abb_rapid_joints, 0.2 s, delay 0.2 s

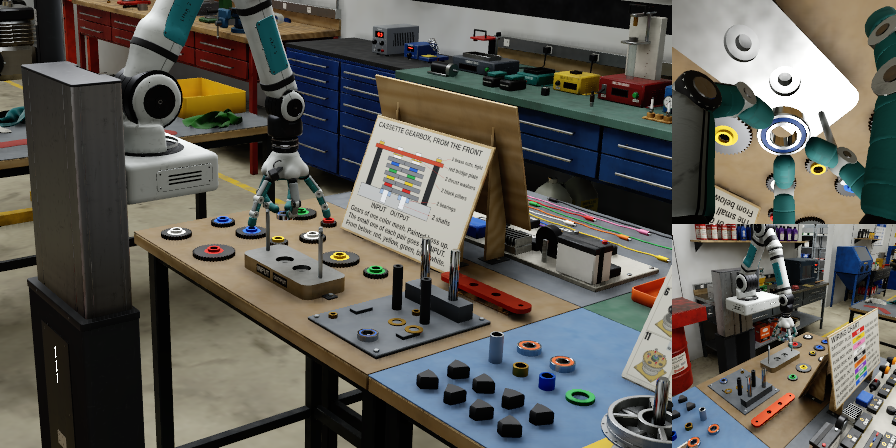R joints -1 21 140 -1 20 -77, 395 4 135, 0 0 -100, 20 98 0, 36, tips 0 -26 133, 90 -29 145, 15 21 133, -15 21 133, -89 -29 145. Torso joints 839. Base. Camera -803 -1834 817, 56 77 -31, 81 -59 2
MoveAbsJ [-0.7,20.6,139.6,-0.5,19.7,-77.1], vmax, fine, tool0;
g_MoveTo 35.6;
Set_thumb [0.0,-26.2,132.9];
Set_index [89.5,-28.7,144.9];
Set_middle [14.7,20.8,133.0];
Set_ring [-15.0,20.8,132.8];
Set_little [-89.4,-29.4,144.9];
Set_torso [838.8];
Set_base [0.0,0.0,0.0];

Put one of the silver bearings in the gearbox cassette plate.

MoveAbsJ [-0.9,32.9,137.0,-1.0,10.1,-76.4], vmax, fine, tool0;
g_MoveTo 20.7;
Set_thumb [0.0,-20.9,129.6];
Set_index [89.4,-28.6,145.0];
Set_middle [11.5,16.8,129.9];
Set_ring [-11.9,16.3,129.5];
Set_little [-89.6,-29.2,144.9];
Set_base [-0.1,0.0,0.0];
